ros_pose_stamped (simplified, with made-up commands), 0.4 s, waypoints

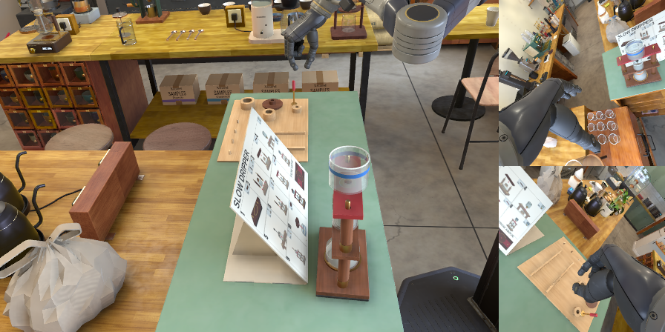R 478 -345 1150, 0 0 -100, 100 -7 0, 7, tips 15 31 124, 16 62 125, 6 44 75, -10 40 66, -21 39 59. L 362 369 1349, 0 0 -100, -100 0 0, 96, tips 15 12 123, 21 -106 124, 4 -106 125, -13 -107 122, -28 -104 102. Base. Camera 827 661 1613, -14 -79 -60, -97 24 -8
right_pose: {position: {x: 0.4782, y: -0.3448, z: 1.1497}, orientation: {x: -0.731, y: -0.682, z: -0.001, w: 0.001}}
right_gripper: {position: 0.0069}
right_thumb: {thumb_x: 0.0149, thumb_y: 0.0310, thumb_z: 0.1244}
right_index: {index_x: 0.0156, index_y: 0.0623, index_z: 0.1255}
right_middle: {middle_x: 0.0064, middle_y: 0.0436, middle_z: 0.0745}
right_ring: {ring_x: -0.0099, ring_y: 0.0399, ring_z: 0.0656}
right_little: {little_x: -0.0214, little_y: 0.0390, little_z: 0.0593}
left_pose: {position: {x: 0.3618, y: 0.3691, z: 1.3489}, orientation: {x: 0.707, y: -0.707, z: 0.000, w: 0.002}}
left_gripper: {position: 0.0960}
left_thumb: {thumb_x: 0.0151, thumb_y: 0.0120, thumb_z: 0.1231}
left_index: {index_x: 0.0211, index_y: -0.1057, index_z: 0.1242}
left_middle: {middle_x: 0.0040, middle_y: -0.1062, middle_z: 0.1253}
left_ring: {ring_x: -0.0125, ring_y: -0.1069, ring_z: 0.1215}
left_little: {little_x: -0.0281, little_y: -0.1044, little_z: 0.1022}
base: {forward: 0.0000, left: 0.0000, turn_left: 0.000}

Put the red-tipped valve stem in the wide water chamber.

right_pose: {position: {x: 0.4523, y: -0.4923, z: 1.0787}, orientation: {x: -0.756, y: -0.655, z: 0.000, w: 0.000}}
right_gripper: {position: 0.0076}
right_thumb: {thumb_x: 0.0147, thumb_y: 0.0302, thumb_z: 0.1247}
right_index: {index_x: 0.0154, index_y: 0.0635, index_z: 0.1257}
right_middle: {middle_x: 0.0063, middle_y: 0.0435, middle_z: 0.0747}
right_ring: {ring_x: -0.0099, ring_y: 0.0400, ring_z: 0.0657}
right_little: {little_x: -0.0211, little_y: 0.0391, little_z: 0.0594}
left_pose: {position: {x: 0.3616, y: 0.3683, z: 1.3489}, orientation: {x: 0.707, y: -0.707, z: 0.000, w: 0.001}}
